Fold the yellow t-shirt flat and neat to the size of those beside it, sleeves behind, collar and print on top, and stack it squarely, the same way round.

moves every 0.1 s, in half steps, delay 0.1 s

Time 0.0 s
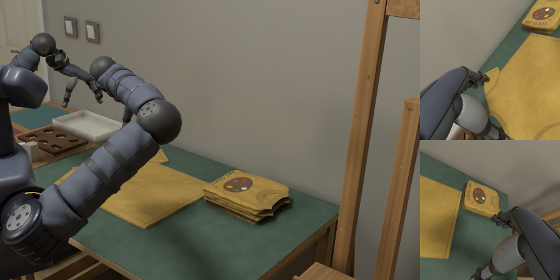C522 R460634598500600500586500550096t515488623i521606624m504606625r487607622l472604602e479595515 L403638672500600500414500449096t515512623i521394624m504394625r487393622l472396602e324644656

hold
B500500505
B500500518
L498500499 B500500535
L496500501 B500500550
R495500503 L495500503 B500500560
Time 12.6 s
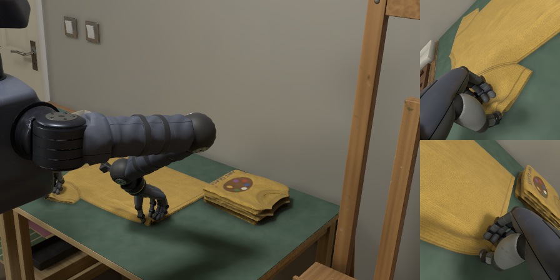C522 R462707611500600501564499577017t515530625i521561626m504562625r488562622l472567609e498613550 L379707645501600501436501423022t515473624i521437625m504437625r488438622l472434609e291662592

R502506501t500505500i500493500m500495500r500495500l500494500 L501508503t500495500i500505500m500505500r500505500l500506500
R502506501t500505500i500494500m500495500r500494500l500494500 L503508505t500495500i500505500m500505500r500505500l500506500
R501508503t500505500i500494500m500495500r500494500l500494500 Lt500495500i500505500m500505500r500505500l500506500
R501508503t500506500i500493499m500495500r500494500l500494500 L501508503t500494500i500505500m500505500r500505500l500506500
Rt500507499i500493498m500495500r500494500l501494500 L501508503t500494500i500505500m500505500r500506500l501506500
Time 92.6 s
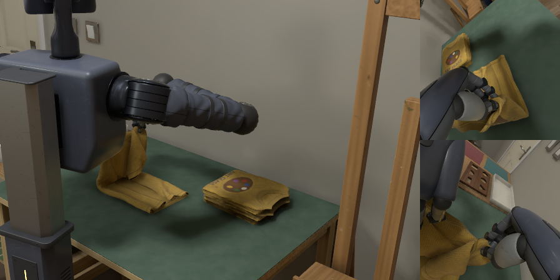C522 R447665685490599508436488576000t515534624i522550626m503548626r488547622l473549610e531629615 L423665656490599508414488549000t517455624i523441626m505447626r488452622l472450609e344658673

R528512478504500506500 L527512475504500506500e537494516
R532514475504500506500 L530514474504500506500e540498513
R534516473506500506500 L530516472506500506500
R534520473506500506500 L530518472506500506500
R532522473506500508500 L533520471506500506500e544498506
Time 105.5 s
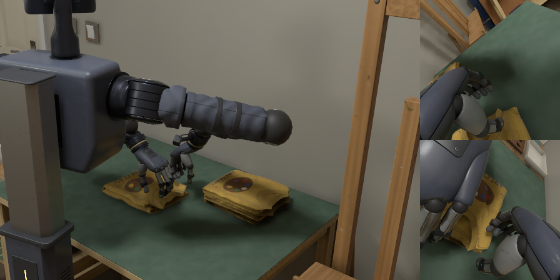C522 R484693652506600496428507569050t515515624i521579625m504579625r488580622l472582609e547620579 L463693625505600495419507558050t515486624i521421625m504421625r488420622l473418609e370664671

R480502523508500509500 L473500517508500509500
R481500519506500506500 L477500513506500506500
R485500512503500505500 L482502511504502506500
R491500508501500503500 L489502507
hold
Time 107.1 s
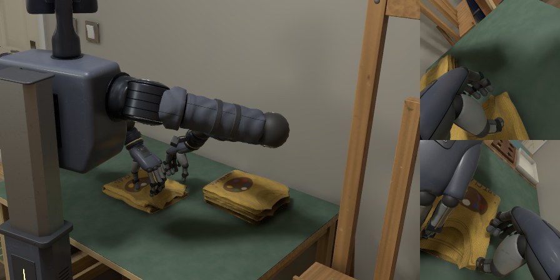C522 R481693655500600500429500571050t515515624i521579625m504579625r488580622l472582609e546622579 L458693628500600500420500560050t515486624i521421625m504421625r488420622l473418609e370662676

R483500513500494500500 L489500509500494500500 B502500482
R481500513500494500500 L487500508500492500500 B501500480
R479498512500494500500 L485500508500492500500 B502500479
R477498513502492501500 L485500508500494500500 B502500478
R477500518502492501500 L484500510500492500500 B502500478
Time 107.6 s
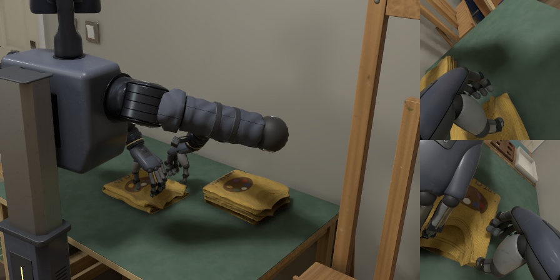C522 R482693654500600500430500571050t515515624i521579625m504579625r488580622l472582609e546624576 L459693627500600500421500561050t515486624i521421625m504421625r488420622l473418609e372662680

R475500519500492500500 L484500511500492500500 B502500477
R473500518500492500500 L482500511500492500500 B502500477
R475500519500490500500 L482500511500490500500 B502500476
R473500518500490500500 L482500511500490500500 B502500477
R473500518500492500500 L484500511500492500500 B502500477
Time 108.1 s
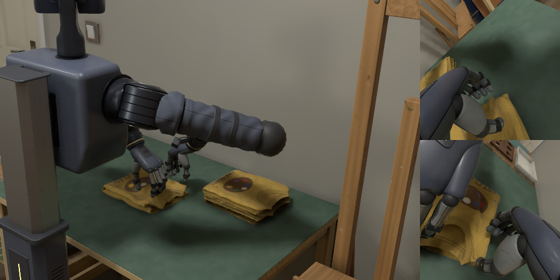C522 R482693654500600500430500572050t515515624i521579625m504579625r488580622l472582609e544626574 L459693627500600499421500561050t515486624i521421625m504421625r488420622l473418609e375662684

R475500519500492500500 L484500511500492500500 B502500478
R475498519500490500500 L482500511500490500500 B502500478
R475498519500490500500e492500535 L482500511500490500500 B502500480
R475500517500492500500e494498532 L484500511500492500500 B502500481
R475500517500492500500 L484500511500494500500 B502500482
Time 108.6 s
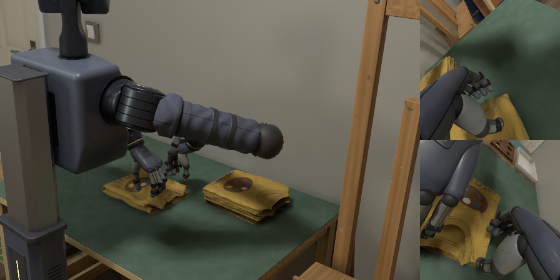C522 R482693654500600500430500571050t515515624i521579625m504579625r488580622l472582609e542627573 L459693627500600499421500561050t515486624i521421625m504421625r488420622l473418609e377661688

R478500516500492500500 L485500512502494501500 B502500484
R480500515500494500500 L487500508500492500500 B501500486
R483500513500494500500 L487500508500492500500 B501500487
R484500511500494500500 L489500507500494500500 B501500489
R486500510502496501500 L491498508500496500500 B501500492
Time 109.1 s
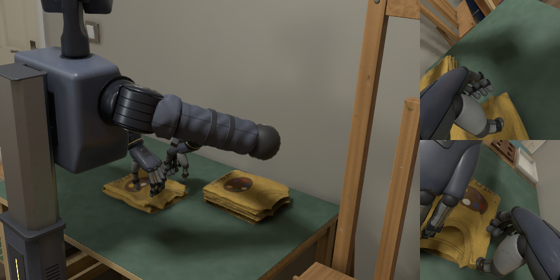C522 R481693655500600500429500571050t515515624i521579625m504579625r488580622l472582609e540628573 L458693628500600500420500560050t515486624i521421625m504421625r488420622l473418609e378660691

R488500511502496501500 L492500506500496500500 B500500494
R491500508500496500500 L494500504 B500500496
R492498506 L494500504500498500500
R494500504500498500500 L497500503500498500500
R496500505 L497500501500498500500
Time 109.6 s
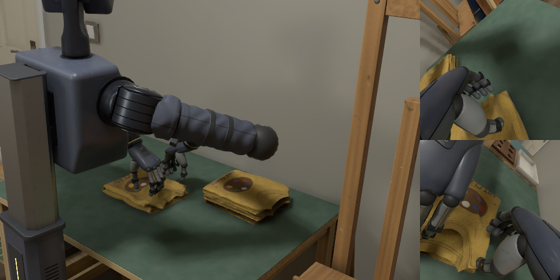C522 R480693656500600500428500569050t515515624i521579625m504579625r488580622l472582609e539629574 L457693629500600500419500559050t515486624i521421625m504421625r488420622l473418609e377659692

L497500501
hold
hold
hold
R500504500 L500504500
R498508499 L500508500
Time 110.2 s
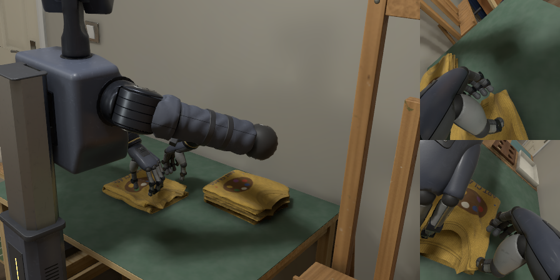C522 R480693657500600500428500569050t515515624i521579625m504579625r488580622l472582609e539629575 L457693629500600500419500558050t515486624i521421625m504421625r488420622l473418609e376659692

R498512499 L500512500
R498514499 L499514502
R498518499 L499518502
R498518499 L500520500
R498520499 L500520500
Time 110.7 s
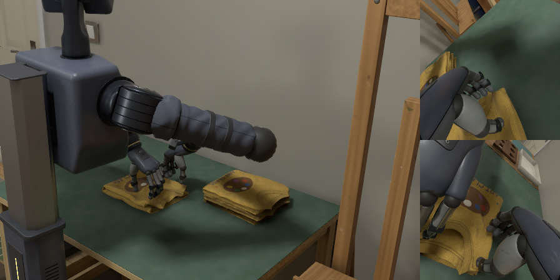C522 R479697656500600500428500569050t515515624i521579625m504579625r488580622l472582609e538631575 L457697629500600500419500558050t515486624i521421625m504421625r488420622l473418609e374660691

R498520499 L499520502
R498520499 L499520502
R500518500 L498518499
R500516500 L498516499
R498516499 L499516502
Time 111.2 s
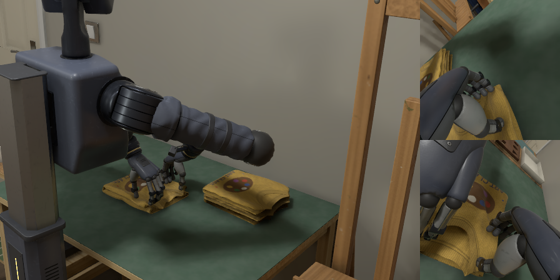C522 R479703656500600500428500569050t515515624i521579625m504579625r488580622l472582609e537634575 L456703629500600500419500558050t515486624i521421625m504421625r488420622l473418609e373661690

R498514499 L499514502
R498510499 L500510500
hold
R501502498
Rm500501500
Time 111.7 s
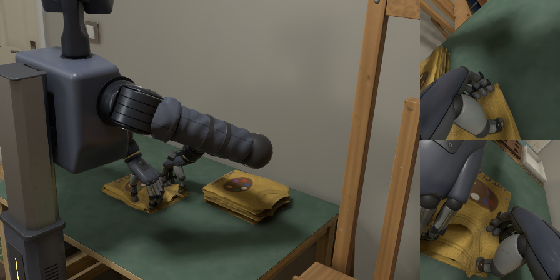C522 R478705656500600500428500569050t515515624i521579625m504579625r488580622l472582609e536635575 L456705629500600500419500558050t515486624i521421625m504421625r488420622l473418609e372661690

hold
hold
R500502500 L500502500t500500501
R500506500 L500506500
R500506500 L500506500
R500506500 L500506500
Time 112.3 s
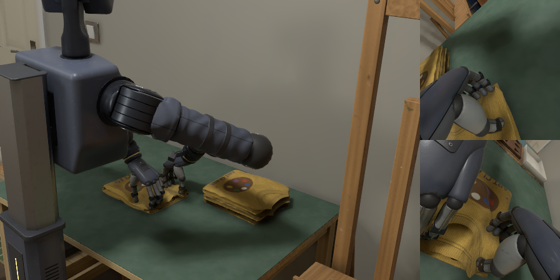C522 R479706656500600500428500569050t515515624i521579625m504579625r488580622l472582609e536635575 L457706629500600500419500558050t515486625i521421625m504421625r488420622l473418609e372661689

R500506500 Lt499500500
L499506502
R500506500
Lt499500499
R501506498 L499506502
R501508498i500501501m501501501 Li500499500
Rt500499500
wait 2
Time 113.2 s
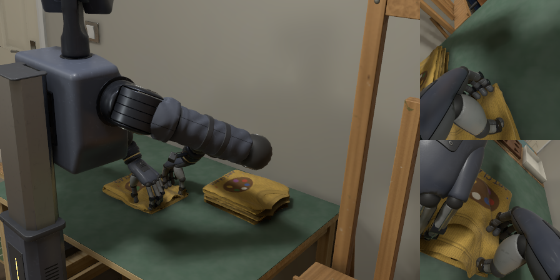C522 R478706656500600501428499569050t515514624i521579626m504579625r488580622l472582609e536636575 L456706629500600500419500558051t515486624i521421625m504421625r488420622l473418609e372661689

Rt500501501i500498500m500499501r500498500l500499500 L499506502t499498500i500501500m500501500r500502500l500501500
Rt500505500i500494499m500495500r500495500l500495500 Lt500495500i500505500m500505500r500505500l500505500
R500508500 Lr500505500
R500508500t500505500i500494500m500495500r500495500l500495500 L499506502i500505500m500505500r500505500l500505500
Rt500505500m500495500r500495500l500495500 Lt500495500i500505500m500505500r500506500l500505500
Ri500495500r500495500l500495500 L499508502500500500500m500505500r500506500l500505500
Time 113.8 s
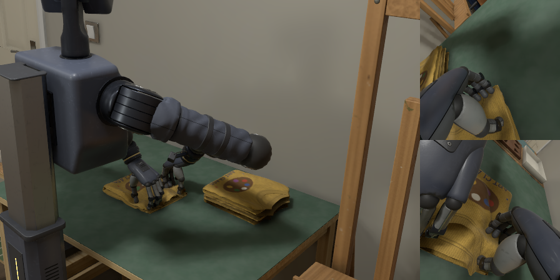C522 R478706657500600501428499569040t515519625i521574626m504573625r488573622l472575609e536636575 L456706630500600500419500558043t515484624i521426625m504427625r488427622l472425609e372661689

Rt500505500i500494500m500495500r500495500l500495500 Lt500500501i500504500m500505500r500506500l500505500
Rt500505500i500494500m500495500r500495500l500495500 L500506500i500505500m500505500r500506500l500505500
Rt500505500i500494500r500495500l500495500 Lm500505500r500506500l500505500
Rt500506499i500493499m500495500r500495500l500495500 Li500505500m500505500r500506500l500505500
Rt500507499i500492499m500495500r500495500l500495500 Li500505500m500505500r500506500l500505500
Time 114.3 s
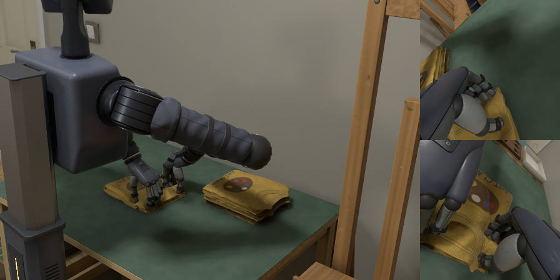C522 R478706657500600501428499569030t515523625i521568626m504568625r488565622l472567609e536636575 L456706629500600500419500558037t515485625i521433625m504434625r488436622l472433609e372661689

Rm500495500r500495500l500494500 Li500505500m500505500r500506499l500505500
Rt500505500i500494500m500495500r500495500l501494500 Li500505500m500505500r500506499l500505500
Rt500505500i500494500m500495500r500495500l501494500 Li500505500m500505500r500506500l500505500
Rt500506500i500493500m500495500r500495500l500494500 Li500506500m500505500l500505500
Rt500507500i500492499m500495500r500495500l500495500 Li500506500m500505500r500505500l500506500
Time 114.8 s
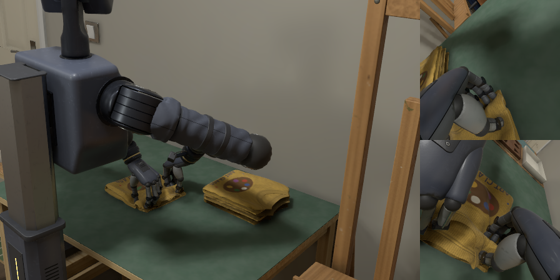C522 R478706657500600501428499569021t515527625i522563627m504562626r488557622l472558609e536636575 L456706629500600500419500558030t515485625i521440626m504441626r488445622l472441609e372661689

Rt500503499i499497499m500494500r500494500l500495500 Li500506500m500506500r500506500l500506500
Rm500494500r500494500l500494500 Li500507499m500506499r500506500l501506500
Rm500493499r500494500l500494500 Li500507499m500506499r500506499l501506500
Rt501517496i500491497m500496498r500500499l500502500 L499508504t500499499i500507499m500506499r500504499
R503508497t503533489i499483494m501493496 Li500506499m500505500
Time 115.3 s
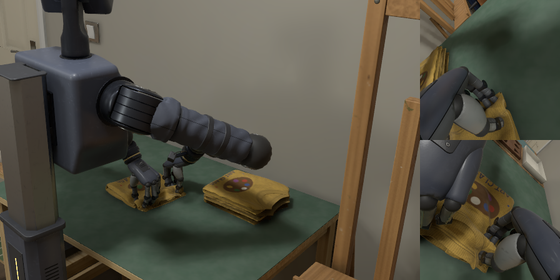C522 R478706656500600501428499569013t516530624i521558625m504557625r487551622l472552609e536636575 L457706629500600500419500558022t515485624i521448626m504449625r487452622l473450609e372661689

Rt505545478i499476490m501490494 Li500506499m500505500
Rt505542477i499477489m501489494 Lt501480498i499506497m501502498
R502508501t504540478i500476489r500499500l500499500 Lt503463491i498515493m501506495
Rm500488495 Lt505449481i497521488m501511493
Rt504539478i500475489r500498500l500498500 Lt506452479i498521488m501512494
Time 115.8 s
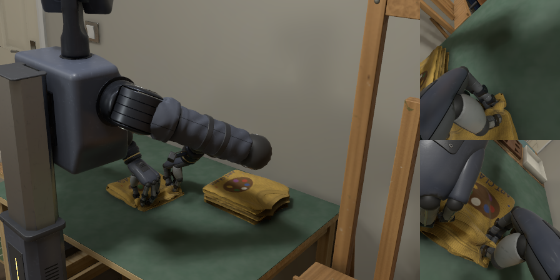C522 R478706656500600501428500569006t517536623i519557625m504557625r487552621l472554610e536636575 L456706630500600500419500558008t514476624i521454624m505452623r487453622l473451609e372661689

Rt504540477m500487494r500498500 Li497522487m500513495
R502508501t504541477i499474488m501487494r500497500l501498500 L497508501t506455479
R500508500t504541477 Lt506454479
R500508500
R499508502i497474488m501487494l500499500 L496508501t506454478
Rt504542476 L495508503m500514492
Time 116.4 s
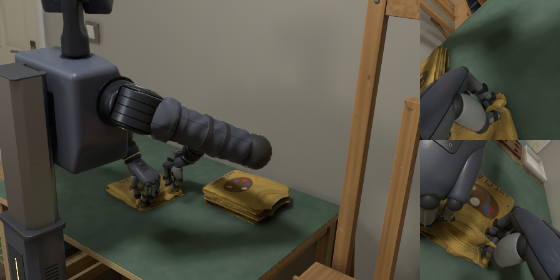C522 R478706657500600501428499569005t518536624i522556626m504556625r487550622l473551610e536636576 L456706630501600500419500558007t514473624i521451625m505452626r487452622l473451609e371661689

R498506499m501487494r501498500 Li496525486
R497506501t504543476i497474487m501487494l500499500
L495508503
Rm501487493r500498499
R497508501t504544475i497473487m502487493r500498499l500499500 L495508503
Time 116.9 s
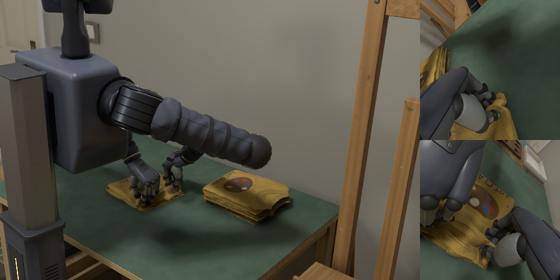C522 R478706657500600500428500569005t518535624i521556626m503555625r488550622l472550610e536636576 L456706630501600500419501559006t515472624i522451625m504452626r487452622l473451609e371661690

hold
L495508503
R497506501
L495508503t506455478
R497508501
hold
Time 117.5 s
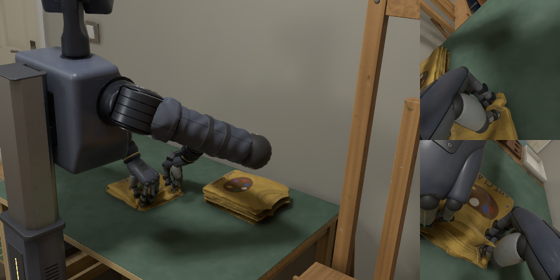C522 R477706657500600500428500569005t518535624i522555626m506555625r487549622l472549610e536636576 L456706630501600500419501559006t515472624i522451625m504451626r487452622l473451609e371661690

hold
hold
hold
L497510503
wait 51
R499502502 L497504503
R499496502 L495498503
R499490502 L497492503
R499482504m499486494 L497484501
R499476504r500498500 L499478502
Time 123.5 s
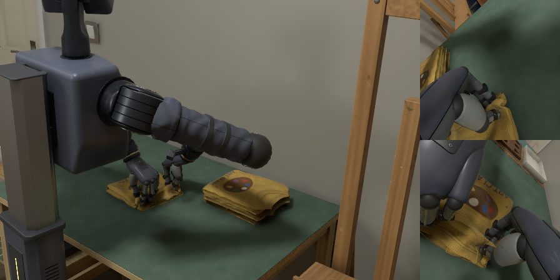C522 R477704657500600500428500569005t519536624i522556626m506555625r487549622l472549610e536635576 L455704631500600500419500558006t515472624i522451625m504451626r487452622l473451609e371660690

R501474504t503544475m499486493 L499474502499500502500
R500472506 L499474502
R500472506i497472486 L501472503
R498472506498500499500t503545474 L501472504
R499472508m502486493 L500472506
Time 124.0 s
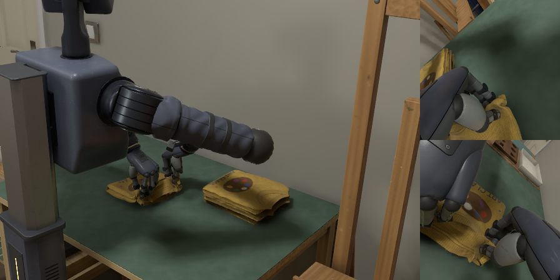C522 R477697659500600500428500569004t518536624i521556627m502554626r487548622l472549610e537632578 L455697632499600500419500558006t515471624i522451625m504451626r487453622l473451609e373658693

R499474508 L500474506
R499474508i498471486 L500476506
R499476508 L500478506
R499480508 L500480506
R500484506t504545474 L500484506
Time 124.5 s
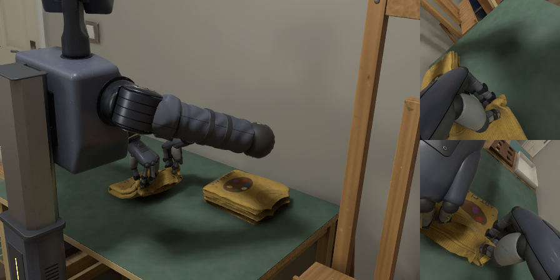C522 R477689661500600499428501569004t518536624i521556627m501553626r487548622l472549610e537629580 L455690633499600500419500558006t515471624i522451625m504451626r487453622l473451609e374656695

R500488506i498470486 L501488504
hold
L500498500
Ri498470485m504486493
hold
hold
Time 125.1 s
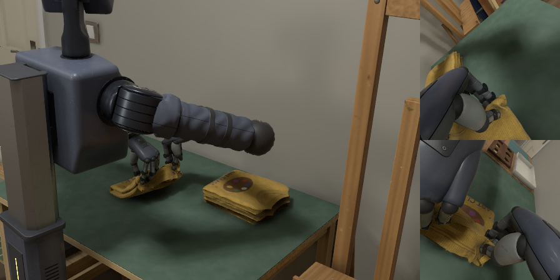C522 R477688662500600499428501569003t518536625i521556627m501553626r487548622l472549610e537628580 L455688634499600500419500558006t515471624i522451625m504451626r487453622l473451609e374655696

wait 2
R500498500 L500498500
R501492503 L501492503
R503486505 L501486504500498500500
R504482508 L502480507
R504478508 L502478507
R503474509e504480508 L504474508
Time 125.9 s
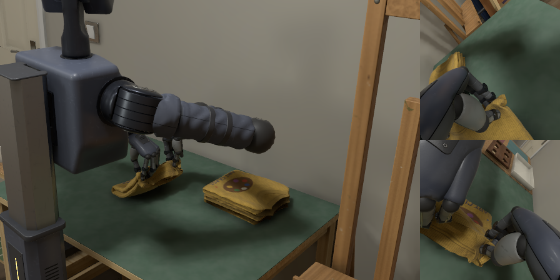C522 R478684663500600499428501569004t518536625i521556627m501553626r487548622l472549610e538626581 L456684636499600500418500558006t515471624i522451625m504451626r487453622l473451609e375653697

R505474510 L505472510
R508472513 L507470511
R508470513 L508468513502498501500
R510468514502500501500 L508466513
R512468515 L510466514
